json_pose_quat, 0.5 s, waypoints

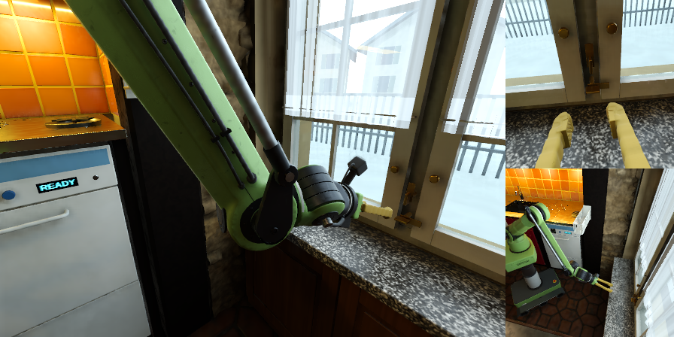R 547 -821 824, 64 -64 -42, -67 -74 11, 40. Camera 40 -604 1094, 94 12 -33, 13 -99 -1
{"arm": {"position": [0.547, -0.821, 0.824], "rotation": [0.236, 0.795, -0.276, 0.485], "gripper": 0.040}}

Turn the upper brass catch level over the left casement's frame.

{"arm": {"position": [0.618, -0.898, 0.805], "rotation": [0.240, 0.732, -0.294, 0.566]}}
